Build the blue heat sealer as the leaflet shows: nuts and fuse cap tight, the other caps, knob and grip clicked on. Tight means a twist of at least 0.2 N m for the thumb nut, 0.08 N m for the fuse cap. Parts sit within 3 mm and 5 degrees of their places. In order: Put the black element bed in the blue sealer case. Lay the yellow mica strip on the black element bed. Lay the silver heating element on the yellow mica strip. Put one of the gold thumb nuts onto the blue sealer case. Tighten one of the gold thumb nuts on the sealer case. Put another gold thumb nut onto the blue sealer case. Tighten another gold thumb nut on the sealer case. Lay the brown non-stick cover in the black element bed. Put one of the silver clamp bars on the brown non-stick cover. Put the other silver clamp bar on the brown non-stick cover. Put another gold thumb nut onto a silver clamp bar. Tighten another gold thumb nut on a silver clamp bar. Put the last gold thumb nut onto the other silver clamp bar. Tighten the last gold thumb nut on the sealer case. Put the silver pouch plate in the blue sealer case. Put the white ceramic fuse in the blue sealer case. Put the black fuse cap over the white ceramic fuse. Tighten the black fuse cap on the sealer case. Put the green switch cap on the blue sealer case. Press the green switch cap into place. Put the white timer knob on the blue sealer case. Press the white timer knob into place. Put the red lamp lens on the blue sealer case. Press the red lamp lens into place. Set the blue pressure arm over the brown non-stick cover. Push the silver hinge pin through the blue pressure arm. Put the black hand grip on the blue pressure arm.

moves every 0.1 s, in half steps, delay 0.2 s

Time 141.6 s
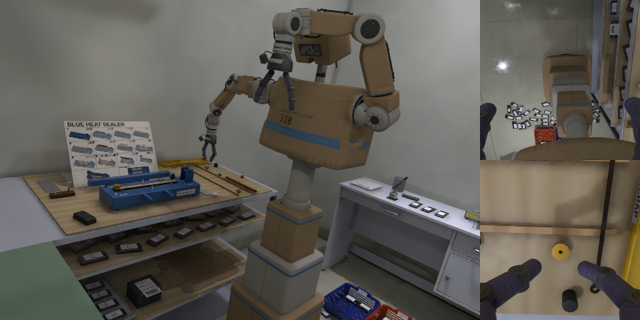C514 R471628730500600500432500573036t500473646i500526647e502516705 L529517520500600500432500573126t500575646i500426647e592451525

Re522536505
Re521536502
R502496499e517540499
Re514542496
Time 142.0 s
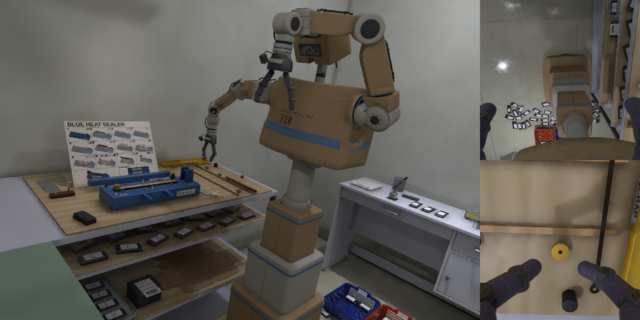C514 R472628730500600500432500573036t500473646i500526647e508523706 L529517520500600500432500573126t500575646i500426647e592451525

Re511544495
Re509546491
Re507542490
Re503540488
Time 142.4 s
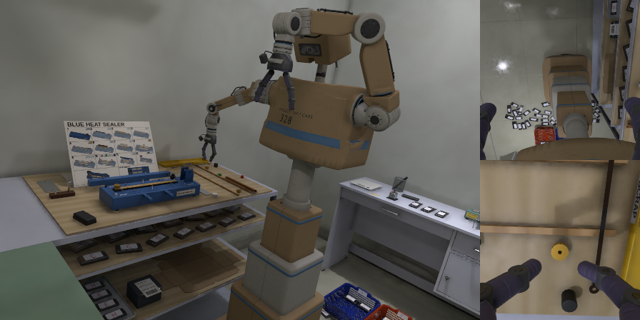C514 R471628731500600500432500573036t500473646i500526647e512532706 L529517520500600500432500573126t500575646i500426647e592451525

Re501540487
Re498538486
R504502498e493534485
R504522500500498500500
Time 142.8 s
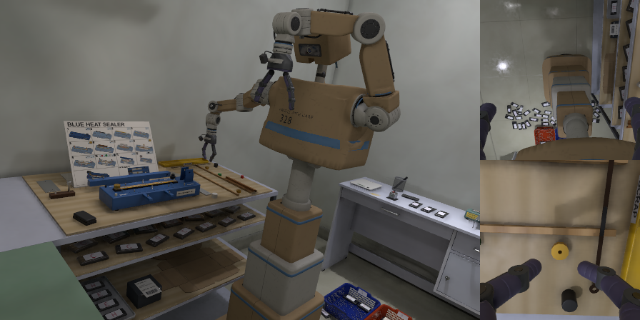C514 R471628730500600500432500573036t500473646i500526647e513540704 L529517520500600500432500573126t500575646i500426647e592451525

R505544502
R504552505
R503548503
R503530501
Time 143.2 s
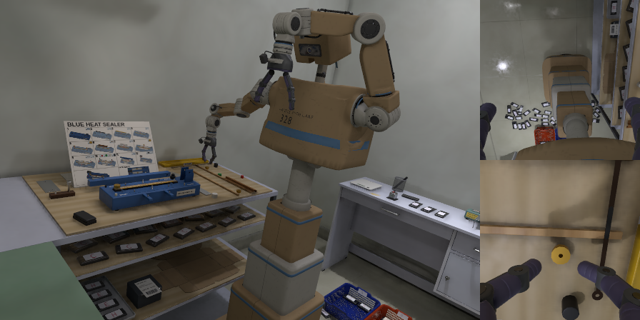C514 R472635731500600499431501573036t500473646i500526647e509545700 L529517520500600500432500573126t500575646i500426647e592451525

R504514500
hold
R504498498
hold
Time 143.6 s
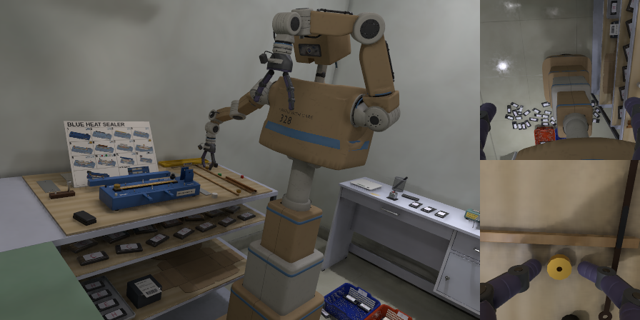C514 R472641731500600500431500573036t500473646i500526646e506547699 L529517520500600500432500573126t500575646i500426647e592451525

hold
R505498496t500504500i500496500
hold
R505500496t500504500
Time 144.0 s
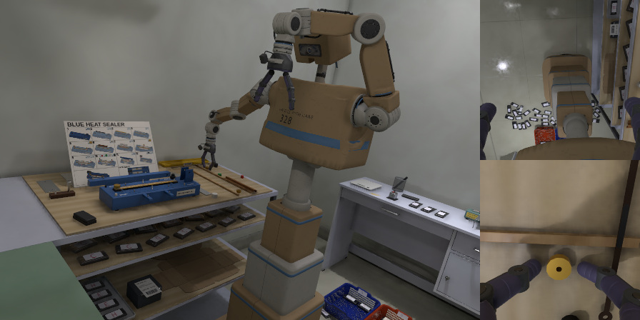C514 R472642731500600500431500573035t500474646i500525646e507547699 L529517520500600500432500573126t500575646i500426647e592451525

Rt500504500i500496500
Rt500504500i500496500
Rt500504500
Rt500504500i500496500
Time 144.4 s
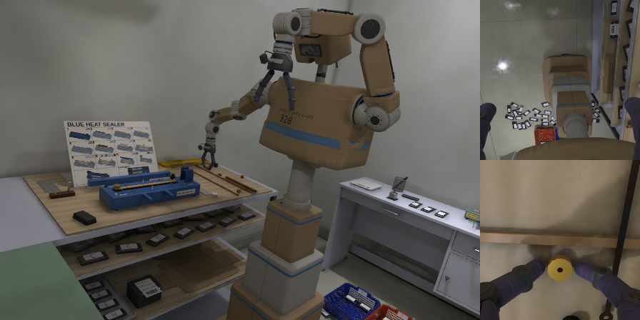C514 R472642731500600500431500572027t500478646i500521646e507547699 L529517520500600500432500573126t500575646i500426647e592451525

Rt500504500i500496500
Rt500504500
R504498498t500501500i500499500
R504490498t500505498i500492497
R504476498t500510496i500485494
R504448498t500513495i500481492
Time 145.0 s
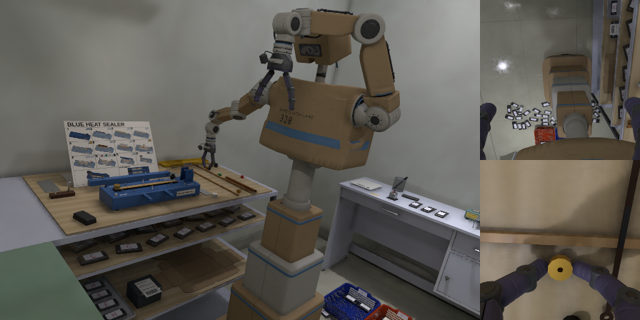C514 R472641731500600500431500572023t500480646i500520647e507547699 L529517520500600500432500573126t500575646i500426647e592451525

R504418494500496500500i500482493
R502396486500486500500e535448528
R496384471500474500500e532422532
R490392448498454501500e519414529
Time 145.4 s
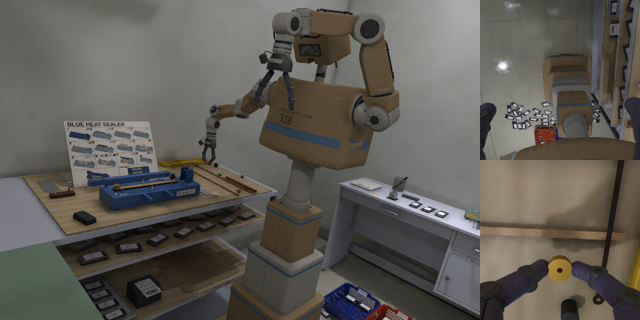C514 R472629731500600501429499571019t500482645i500517645e515541704 L529517520500600500432500573126t500575646i500426647e592451525

R485402428497432499500e507410521
R482428411499416498500e490412513
R478452402499408498500e476406504
R478472396497402499500e460410494
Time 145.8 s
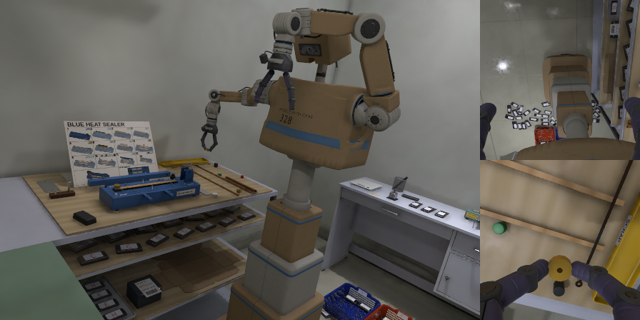C514 R469608719499600501408499539019t500482645i500517645e519522709 L529517520500600500432500573126t500575646i500426647e592451525

R480486395497400497500e448428486
R480494395497402497500
R478496396497402499500
R478496401498404501500
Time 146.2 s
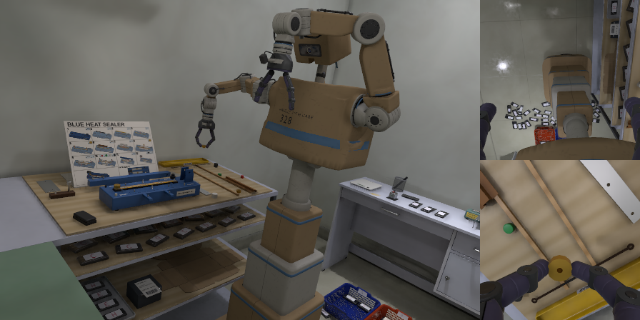C514 R464603698500600501405500468019t500482645i500517645e509508707 L529517520500600500432500573126t500575646i500426647e592451525

R478496401498402501500
R477498399500402500500
R478498402499404498500
R478496401499402498500
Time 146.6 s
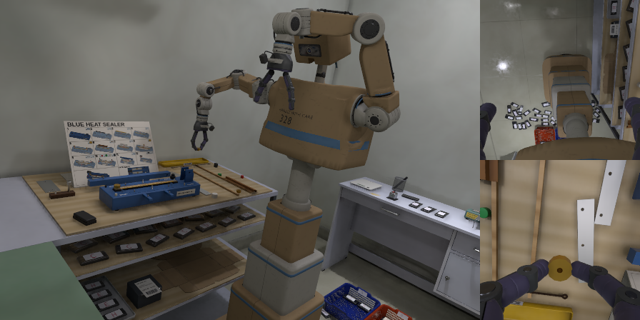C514 R458603676499600500449500414019t500482645i500517645e496508701 L529517520500600500432500573126t500575646i500426647e592451525

R478496401498402501500
R478496401498404501500
R478496402500406500500
R478500402501406502500
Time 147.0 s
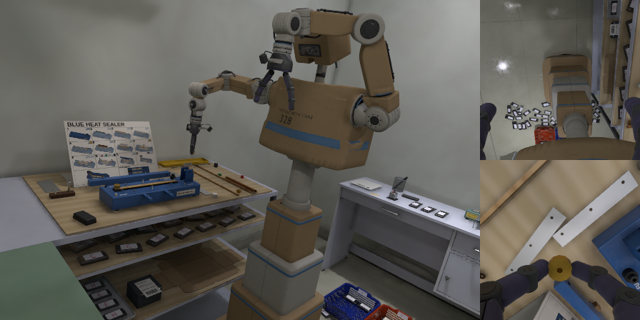C514 R453603655500600500520500402019t500482645i500517645e481513692 L529517520500600500432500573126t500575646i500426647e593451525

R478502402501404502500e436528426
R478508401500402500500e438524416
R478518402500406500500e446514413
R480540406501408502500e453512409
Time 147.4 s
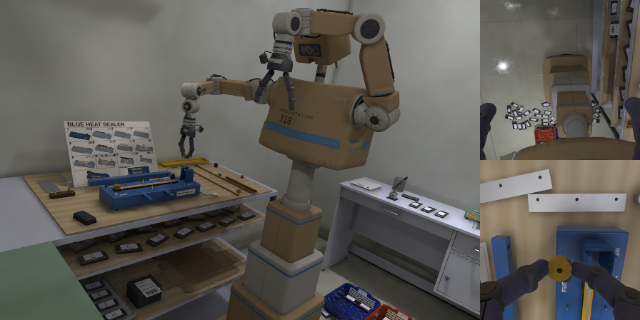C514 R448603634500600500579500439019t500482645i500517645e468520676 L529517520500600500432500573126t500575646i500426647e593450525

R481554419499420503500e464518415
R490560448499446503500e479524437
R496556476499472503500
R502532495
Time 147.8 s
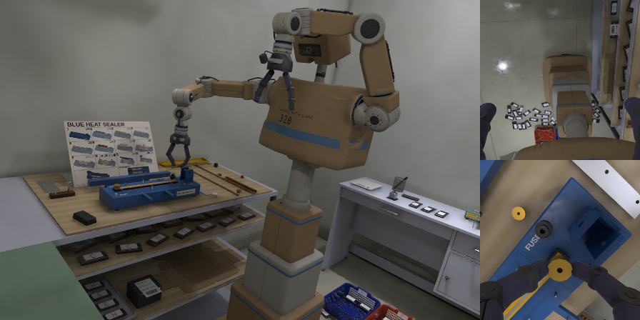C514 R443613615500600500600500497019t500482645i500517645e460523658 L529517520500600500432500573126t500575646i500426647e593451525

R504508500498498501500
hold
R502496499
hold
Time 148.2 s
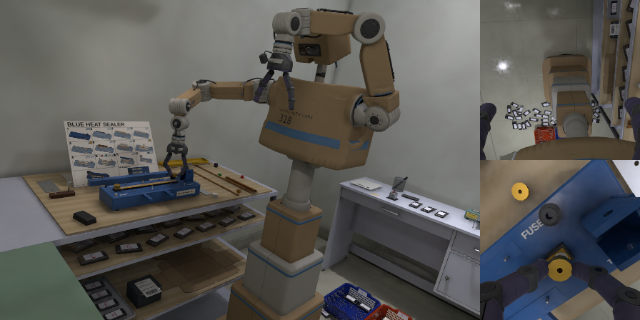C514 R443620613500600500600500505019t500482645i500517645e460525657 L529517520500600500432500573126t500575646i500426647e593451525

hold
R504500500503500503500
R505504498506500504500
R505508498
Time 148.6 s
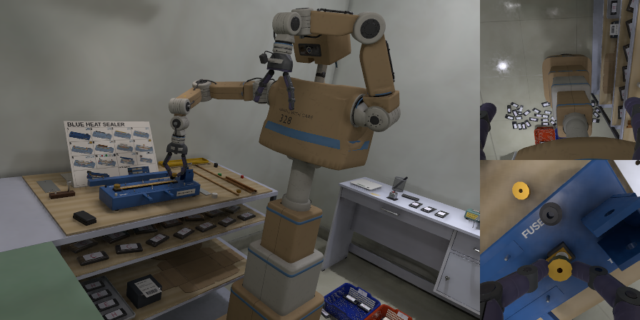C514 R442620613500600500600500505019t500482645i500517645e460525657 L529517520500600500432500573126t500575646i500426647e593451525

R504510498
R504510500
R504508500
hold
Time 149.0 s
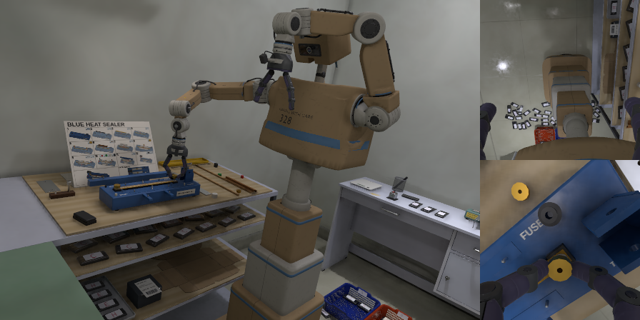C514 R443622613498600503600501505019t500482645i500517645e460527655 L529517520500600500432500573126t500575646i500426647e593451525

hold
hold
R503498501498548501500
R504498500496596500500
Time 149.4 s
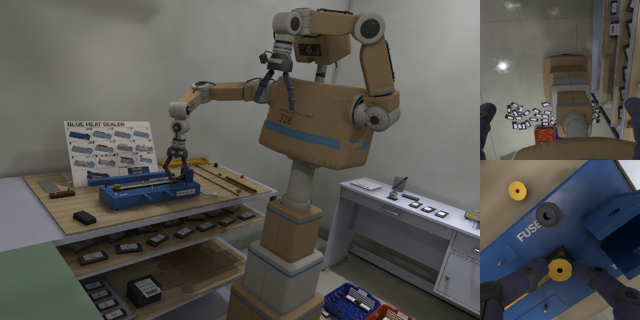C514 R443623613498600503600502505019t500482645i500517645e460527655 L529517520500600500432500573126t500575646i500426647e593451525

R504498500496616500500
R504500500496616500500
R504498500497616499500
R506498499497616499500
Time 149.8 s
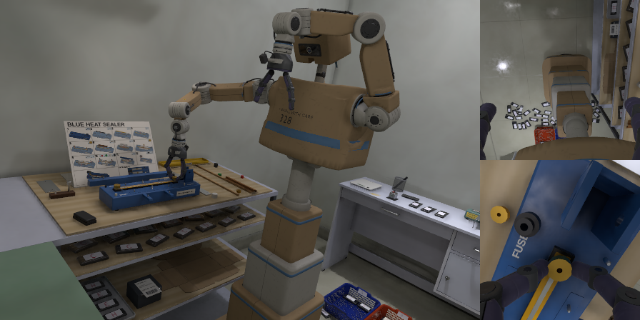C514 R443624613499600501582501443019t500482645i500517645e461529656 L529517520500600500432500573126t500575646i500426647e593451525

R506500499500618500500e501506497
R506498499500610500500
R505498498500570500500
hold
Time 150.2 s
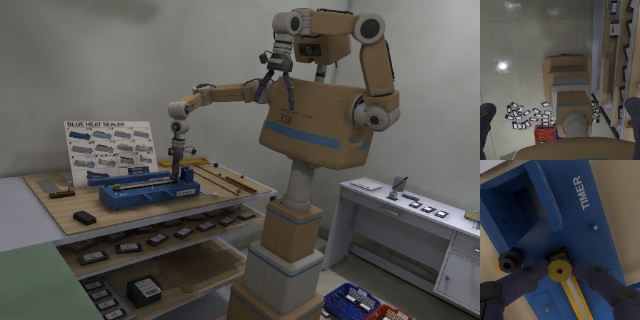C514 R443624613499600500511500401019t500482645i500517645e461530657 L529517520500600500432500573126t500575646i500426647e593450525

Rt500513495i500484494
hold
Rt500510496i500488496
R505496498500496500500t500503499i500496499
R505494498500486500500t500499500i500501500
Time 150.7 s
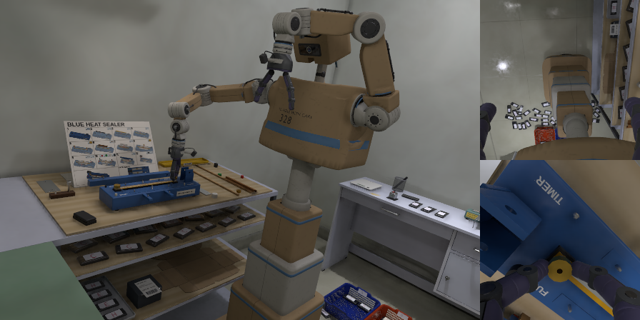C514 R443624613500600500490500401019t500482645i500517645e461531657 L529517520500600500432500573126t500575646i500426647e593450525

R504492498500450500500t500497500i500503500
R503492501500412500500t500497500i500503500
R503494501500394500500
R503496501500390500500i500502500
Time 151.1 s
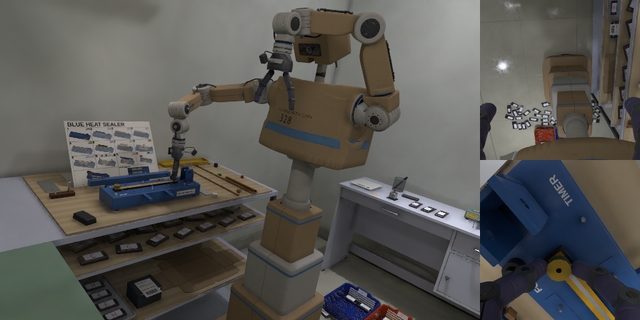C514 R443623613500600500524500403024t500479646i500519646e461530657 L529517520500600500432500573126t500575646i500426647e593450525

R503496501500390500500t500499500i500502500e495488494
R503496501500390500500t500499500i500502501
R502496499500392500500t500499500i500502501
R504496500500398500500t500499500
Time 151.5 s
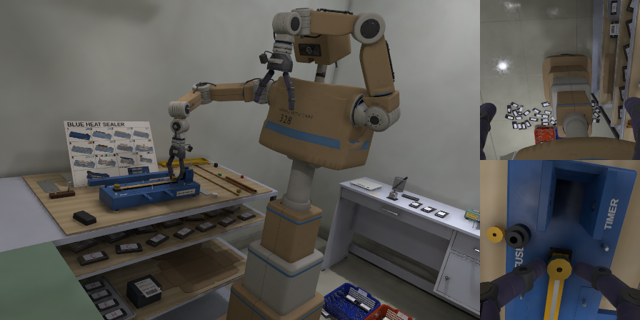C514 R443623613500600500587500450028t500477646i500522646e460528657 L529517520500600500432500573126t500575646i500426647e593451525

R503496501501434502500
hold
R504498498500496500500
hold
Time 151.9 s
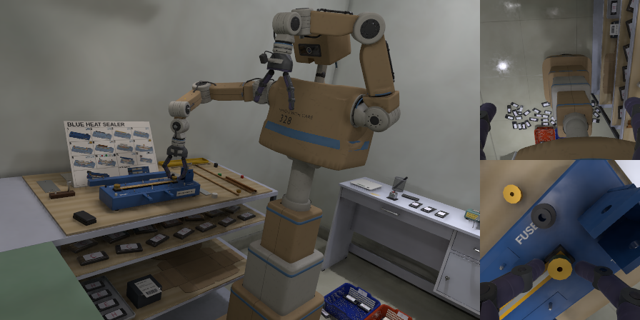C514 R443623613500600500600500498030t500476646i500523647e460527657 L529517520500600500432500573126t500575646i500426647e593451525

R503496501
R503496501t500504500i500495500
hold
R504500500500502500500t500504500i500495500
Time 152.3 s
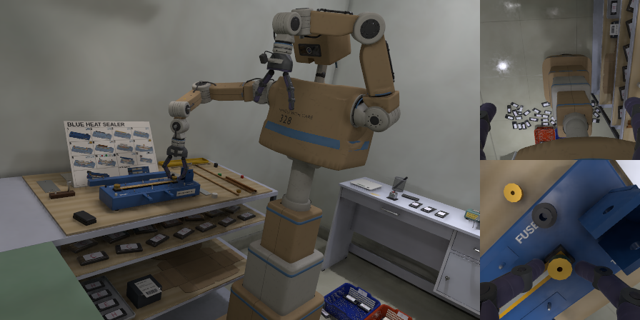C514 R443623613500600500600500498029t500477646i500522647e460527656 L529517520500600500432500573126t500575646i500426647e593451525

R504500500500504500500t500504500i500495500
R502500499500506500500t500499500i500495500
R502498499501508502500t500503499i500495498
R503498501501518502500t500510496i500485493
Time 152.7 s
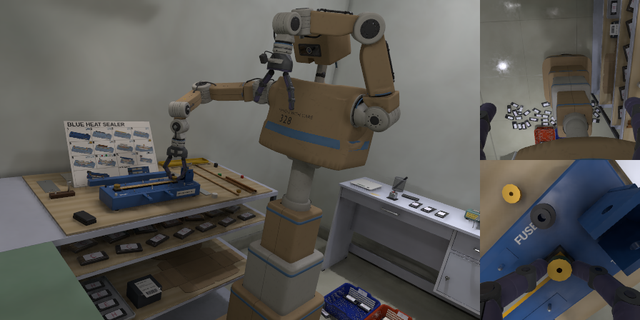C514 R443623613500600500600500495021t500480646i500518647e460528656 L529517520500600500432500573126t500575646i500426647e593451525

R502498499500552500500t500517493i500475488
R502496499500586500500t500519492i500472487
R504496498500604500500
R504496498498604501500i500473487
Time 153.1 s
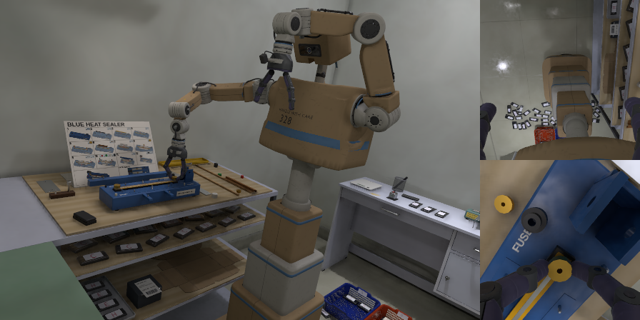C514 R443624613500600500591500460018t500482645i500517646e460529656 L529517520500600500432500573126t500575646i500426647e593451525

R504496500498606501500e500502500
R504496500500604500500
R504496498500604500500
R504496498500598500500
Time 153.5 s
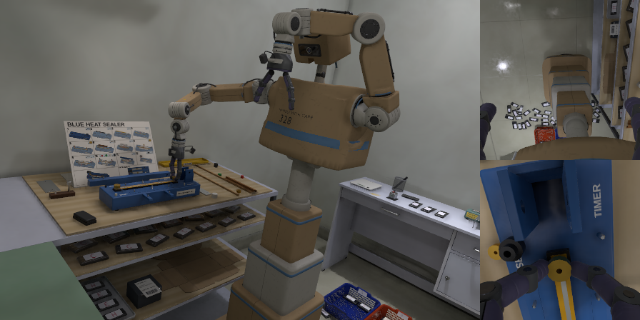C514 R443624613500600500537500407017t500482645i500516646e461530657 L529517520500600500432500573126t500575646i500426647e593451525

R504496498500562500500
R504496498500524500500
hold
hold
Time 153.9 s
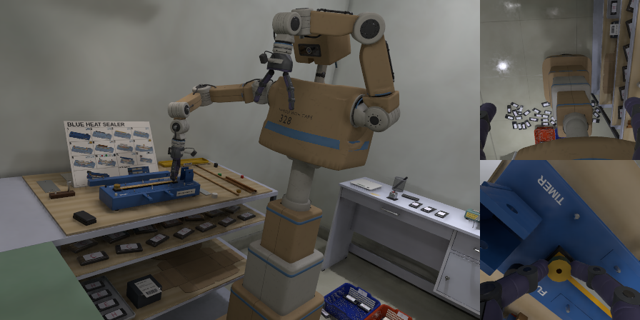C514 R443624613500600500490500400017t500482645i500516646e461531657 L529517520500600500432500573126t500575646i500426647e593451525

R504494500500496500500t500514494i500480491
R504492500500486500500t500505499i500493498
R504492500500450500500t500499500i500501500
R504492500500412500500t500497500i500503500
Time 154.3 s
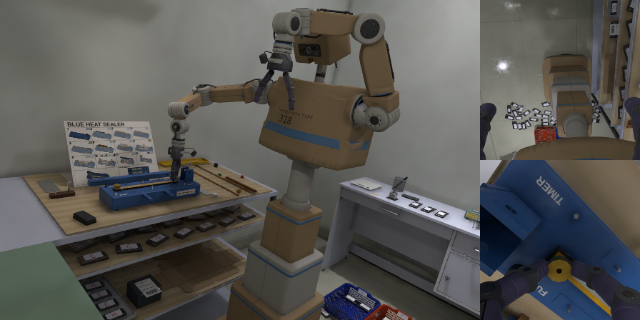C514 R443623613500600500494500400018t500482645i500516646e461531657 L529517520500600500432500573126t500575646i500426647e593451525

R504494500500394500500t500496500i500504500
R503496501500392500500
R501496502500392500500t500498500i500502500e495486494
R500496500501388502500t500500499i500502500
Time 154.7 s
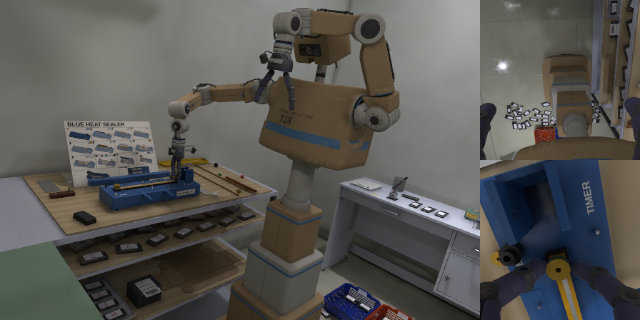C514 R443623613500600500560500420026t500477646i500520646e461530657 L529517520500600500432500573126t500575646i500426647e593451525

R503496501501390502500t500500499i500502500
R504496500500400500500t500499500i500502500
R504496500500436500500t500499501i500502500
R503496501500474500500
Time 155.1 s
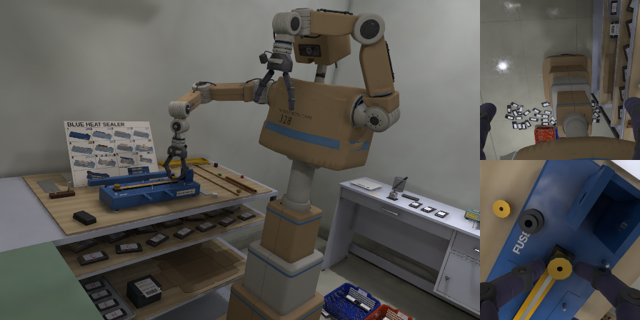C514 R443623613500600500599500486029t500477645i500522646e460527656 L529517520500600500432500573126t500575646i500426647e593451525

hold
hold
R503498501t500505500i500495500
R503500501500504500500
R504500500t500505500
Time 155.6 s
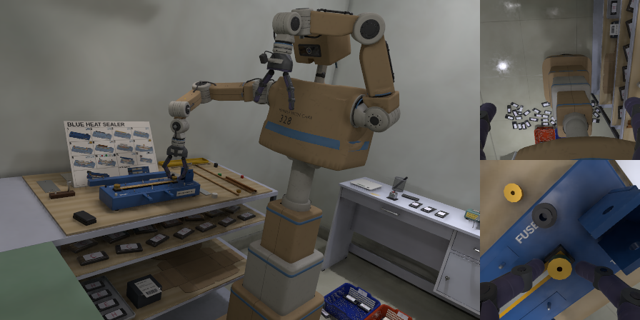C514 R443623613500600500600500498031t500476646i500523646e460527656 L529517520500600500432500573126t500575646i500426647e593451525

R504500498501506502500t500505500i500495500
R504498498501508502500t500501500i500495500
R504498500500518500500t500503499i500495499
R504498500500552500500t500511496i500485494
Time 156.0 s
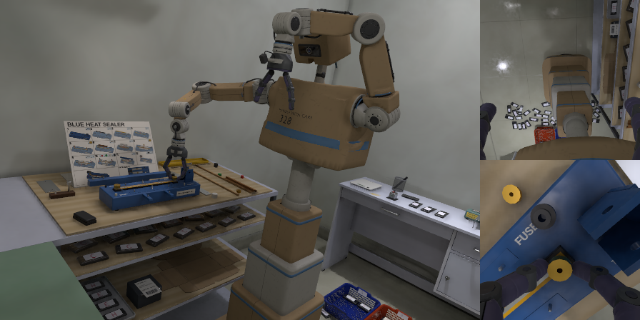C514 R443623613500600500600500494021t500481646i500519647e460528656 L529517520500600500432500573126t500575646i500426647e593451525

R502498499500586500500t500519492i500476488
R502498499500602500500t500520491i500473487
R504496498498606501500t500520491i500472487
R504496498498606501500
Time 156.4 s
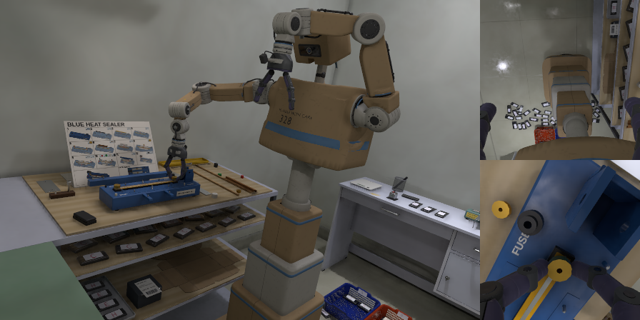C514 R443624613500600500588500452018t500482646i500517646e460529656 L529517520500600500432500573126t500575646i500426647e593451525

R504496498500608500500e501502497
R504496498500608500500i500473487
R504496498500598500500
R504496498500564500500
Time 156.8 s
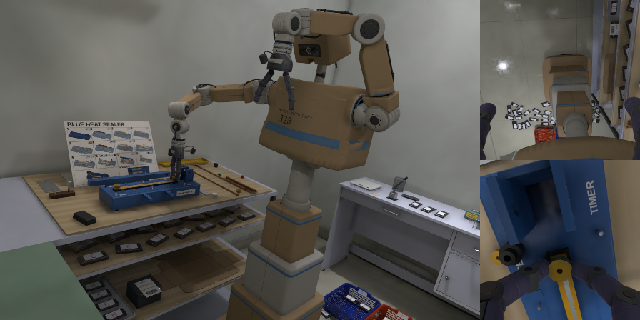C514 R443624613500600500528500404017t500483646i500516646e461530657 L529517520500600500432500573126t500575646i500426647e593450525

hold
hold
hold
R504494498498496501500t500510496i500486494
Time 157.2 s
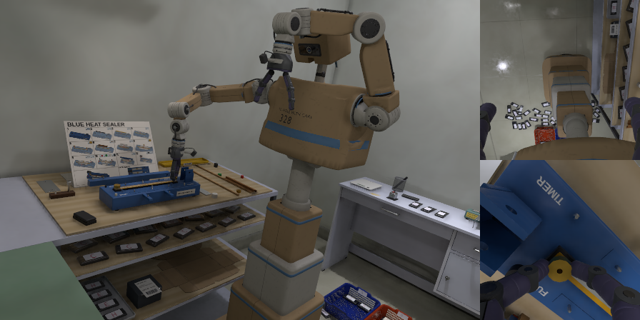C514 R443624613500600500490500400017t500483646i500516646e461531657 L529517520500600500432500573126t500575646i500426647e593451525

R504494498498488501500t500501500i500499500
R504492498500450500500t500498500i500502500
R504492500500412500500t500496500i500504500
R503494501500394500500t500496500i500505500
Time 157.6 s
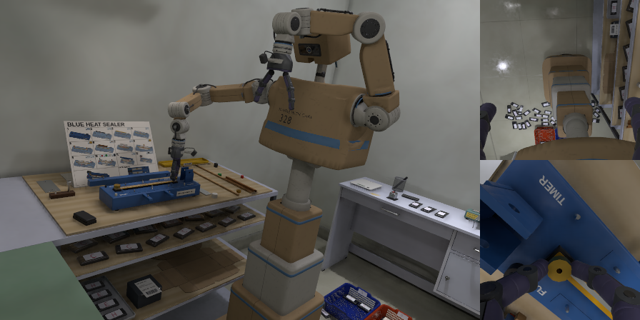C514 R443623613500600500507500400021t500480646i500518646e461530657 L529517520500600500432500573126t500575646i500426647e593451525

R503496501501392502500i500504500
R503496501501392502500t500499500e495488494
R503498503500388500500i500502500
R501496502500388500500t500499500
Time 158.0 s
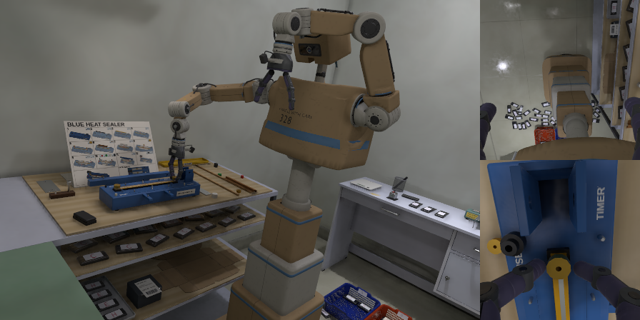C514 R443623613500600500575500434029t500477646i500522646e461529657 L529517520500600500432500573126t500575646i500426647e593451525

R503496501501398502500
R503496501501436502500
hold
R504496500500496500500
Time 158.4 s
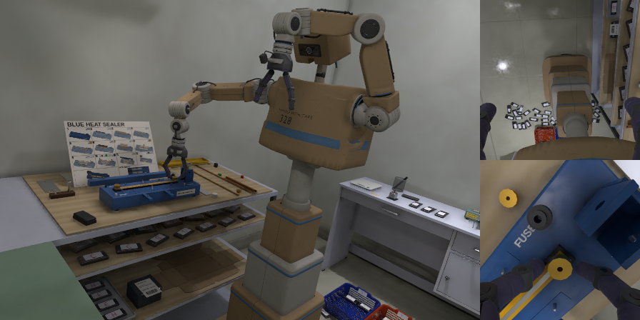C514 R443623613500600500600500497031t500476646i500523646e460527657 L529517520500600500432500573126t500575646i500426647e593451525

hold
Rt500506500i500495500
R502498499500502500500
R502500499t500506500
R504500500500504500500t500506500i500495500
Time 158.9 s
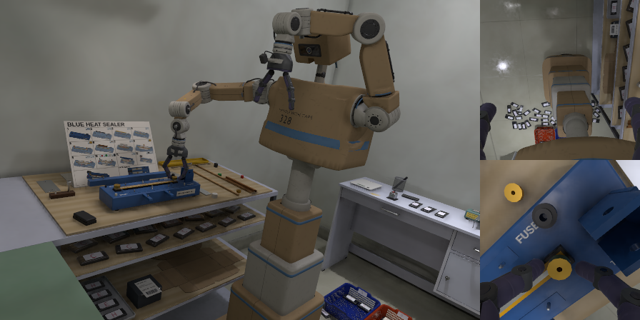C514 R443623613500600500600500498026t500479646i500521646e460527657 L529517520500600500432500573126t500575646i500426647e593451525

R504500500500506500500t500500499i500498500
R504500500500508500500t500508497i500490497
R504498500500518500500t500515493i500480491
R503498501500552500500t500521491i500473487
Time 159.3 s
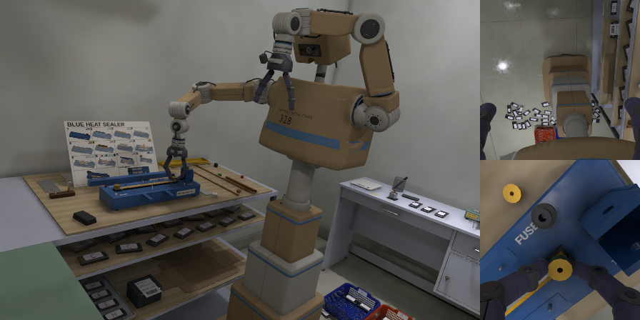C514 R443623613500600500600500495021t500481646i500518647e460528657 L529517520500600500432500573126t500575646i500426647e593451525

R504498500500586500500
R504496500500602500500
R504496498500608500500
R504496498500606500500e499504494
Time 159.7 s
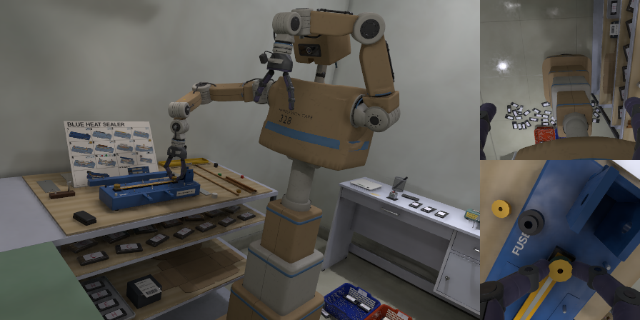C514 R443624613500600500588500452017t500483646i500517646e461529657 L529517520500600500432500573126t500575646i500426647e593451525

R504496498500606500500
R504496498500608500500
R504496498500600500500
R504496498500564500500
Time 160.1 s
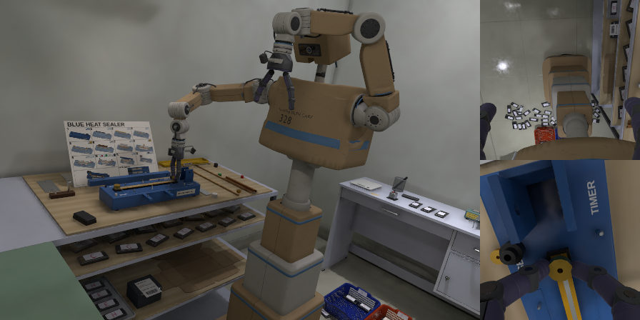C514 R443624613500600500529500404017t500483646i500517646e461530657 L529517520500600500432500573126t500575646i500426647e593451525

R504496498500524500500
hold
hold
R504494498498496501500t500515494i500480491
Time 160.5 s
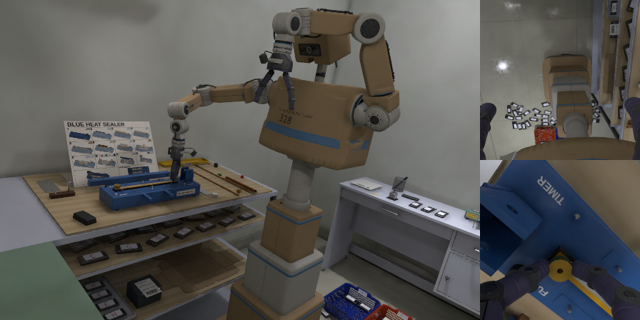C514 R443624613500600500490500400017t500483646i500517646e461531657 L529517520500600500432500573126t500575646i500426647e593451525

R504494498498486501500t500505499i500493498
R504492498500450500500t500499500i500501500
R504492498500414500500t500497500i500503500
R504494500500396500500t500496499i500505500
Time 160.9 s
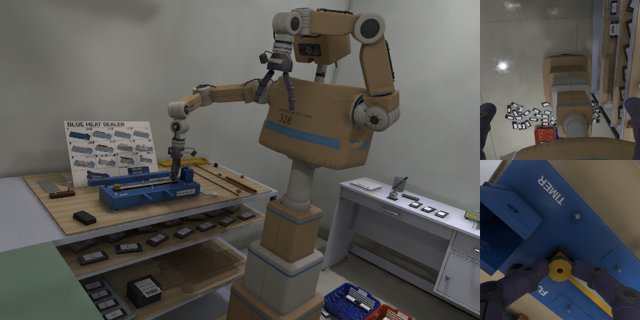C514 R443623613500600500499500400019t500482646i500517646e461531657 L529517520500600500432500573126t500575646i500426647e593451525

R503496501501390502500i500504500e496488495
R503496501501392502500
R503496501500390500500t500499500
R503496501500392500500i500501500
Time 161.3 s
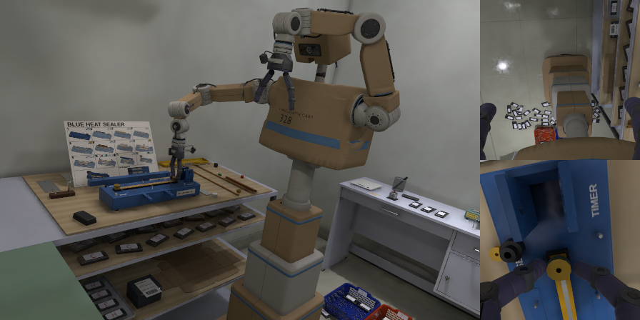C514 R443623613500600500568500427027t500478645i500521646e460529657 L529517520500600500432500573126t500575646i500426647e593451525

R503496501500398500500i500501500
R503498501500434500500t500499500
Ri500501500
hold
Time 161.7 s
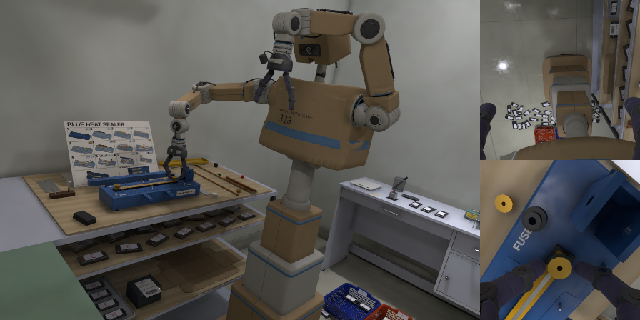C514 R443623613500600500600500492029t500477646i500522646e460528657 L529517520500600500432500573126t500575646i500426647e593451525

R504496500501500502500
hold
hold
R503498501500502500500t500504500i500496500
